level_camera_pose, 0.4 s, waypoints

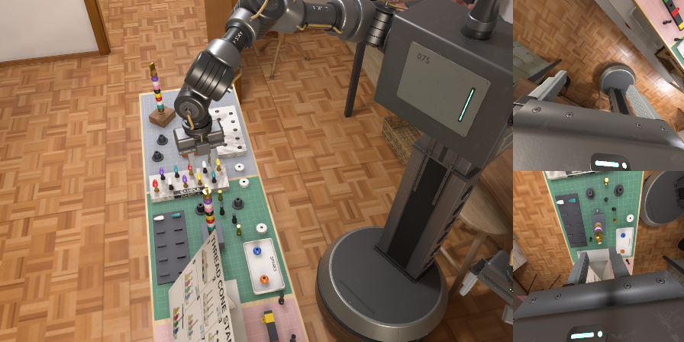R -137 824 769, 0 100 0, 95 0 32, 37. L 424 758 347, 0 100 0, -63 0 78, 110. Camera 1160, 0 74 67, 100 0 0
R466706442500600500595500532037 L606689337500600500437500578110

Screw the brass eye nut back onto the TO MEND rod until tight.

done
